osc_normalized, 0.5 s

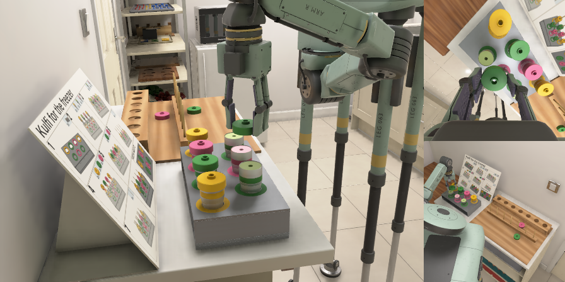R 725 163 1049, -1 -1 -100, 29 -96 0, 50. Base. Camera 1230 656 1296, -60 -71 -37, -75 66 -4

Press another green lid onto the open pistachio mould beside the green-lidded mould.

[0.086, 0.155, -0.181, 0.000, 0.000, 0.000, 0.33, 0.000, 0.000, 0.000]
